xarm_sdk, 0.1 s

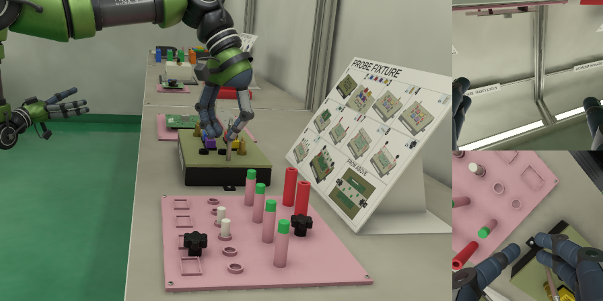R 489 -165 126, -3 3 -100, -75 66 4, 17, tips 0 -17 146, 12 17 147, -12 17 147. L 148 365 80, 91 27 31, -32 94 14, 126, tips 0 75 145, 12 -74 147, -12 -74 147. Base. Camera 355 -961 325, 17 94 -28, 99 -16 6
right.set_servo_cartesian([488.7, -165.0, 126.0, 177.8, 0.3, -131.7])
right.set_gripper_position(113)
right.move_thumb(0.0, -17.1, 145.6)
right.move_index(11.5, 16.6, 146.5)
right.move_middle(-11.5, 16.7, 146.7)
left.set_servo_cartesian([147.9, 364.9, 79.6, 23.8, 70.5, 41.7])
left.set_gripper_position(850)
left.move_thumb(0.0, 75.1, 145.5)
left.move_index(11.5, -74.0, 146.6)
left.move_middle(-11.5, -74.0, 146.6)
base.move(0.0, 0.0, 0.0)

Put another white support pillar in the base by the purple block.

right.set_servo_cartesian([481.2, -226.9, 97.6, 178.8, -0.1, -130.9])
right.move_thumb(0.0, -17.2, 145.5)
right.move_index(11.5, 16.7, 146.5)
right.move_middle(-11.5, 17.4, 146.7)
left.set_servo_cartesian([147.8, 365.0, 79.6, 23.9, 70.5, 41.8])
left.move_thumb(0.0, 75.2, 145.4)
left.move_index(11.5, -74.1, 146.5)
left.move_middle(-11.5, -74.1, 146.5)
